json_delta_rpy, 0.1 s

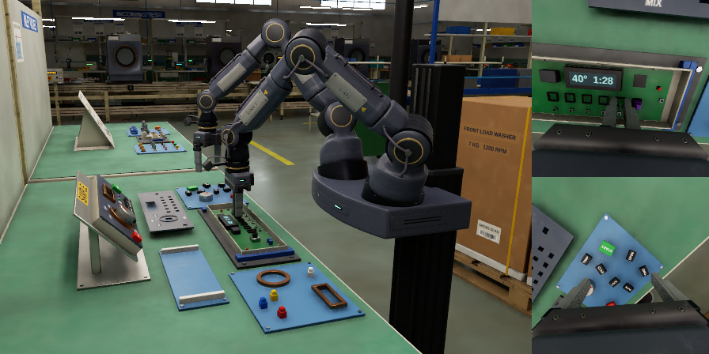R 445 -405 919, 1 0 -100, -70 -71 -1, 110. L 433 -69 855, -1 0 -100, 0 -100 0, 12. Base. Camera 795 1245 1302, -31 -92 -24, -95 32 1

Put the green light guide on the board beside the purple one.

{"left": {"position": {"x": 0.8, "y": -0.5, "z": 0.7}, "rotation": {"roll": -0.2, "pitch": 0.0, "yaw": 0.0}, "grip": 0.20}}
